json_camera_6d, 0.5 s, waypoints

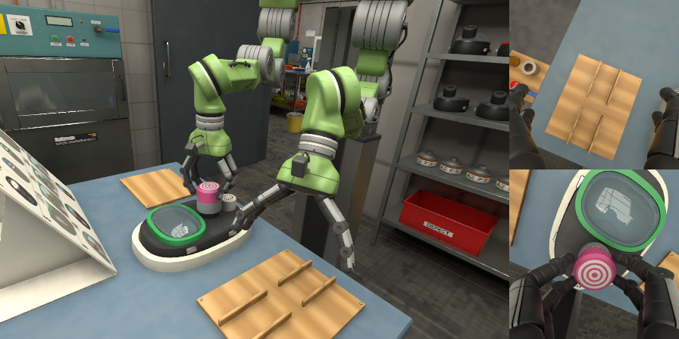R -107 45 690, -7 92 39, -95 -18 26, 51, tips 18 -33 146, 18 33 146, -18 33 146, -18 -32 146. L 56 123 460, -27 96 -2, -88 -24 41, 126, tips 18 90 136, 18 -90 137, -18 -90 136, -18 90 137. Base. Camera 435, 6 -92 -39
{"right": {"position": [-0.107, 0.045, 0.690], "rotation": [-0.308, 0.355, -0.883, -0.949, -0.182, 0.258], "gripper": 0.051, "thumb": [0.018, -0.033, 0.146], "index": [0.018, 0.033, 0.146], "middle": [-0.018, 0.033, 0.146], "ring": [-0.018, -0.032, 0.146]}, "left": {"position": [0.056, 0.123, 0.460], "rotation": [-0.386, -0.129, -0.914, -0.882, -0.238, 0.406], "gripper": 0.126, "thumb": [0.018, 0.090, 0.136], "index": [0.018, -0.090, 0.137], "middle": [-0.018, -0.090, 0.136], "ring": [-0.018, 0.090, 0.137]}, "base": [0.000, 0.000, 0.000]}

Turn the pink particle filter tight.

{"right": {"position": [-0.135, -0.026, 0.700], "rotation": [-0.298, 0.254, -0.920, -0.945, -0.214, 0.247], "gripper": 0.075, "thumb": [0.018, -0.045, 0.146], "index": [0.018, 0.046, 0.146], "middle": [-0.018, 0.046, 0.147], "ring": [-0.018, -0.046, 0.146]}, "left": {"position": [0.056, 0.123, 0.460], "rotation": [-0.386, -0.129, -0.913, -0.882, -0.238, 0.406], "gripper": 0.126, "thumb": [0.018, 0.090, 0.136], "index": [0.018, -0.090, 0.137], "middle": [-0.018, -0.090, 0.137], "ring": [-0.018, 0.090, 0.137]}, "base": [0.000, 0.000, 0.000]}
